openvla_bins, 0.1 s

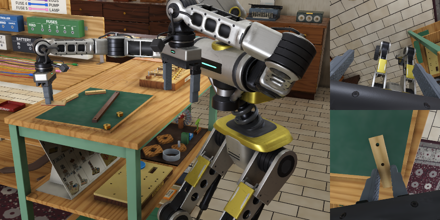R -454 -40 1624, 4 94 35, -3 35 -94, 21. L 40 -49 1075, -1 94 35, -54 -30 79, 110. Base. Camera 1371, 1 -94 -35

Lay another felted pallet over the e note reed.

142 116 140 127 153 137 0 128 128 128 128 128 128 255 128 128 128
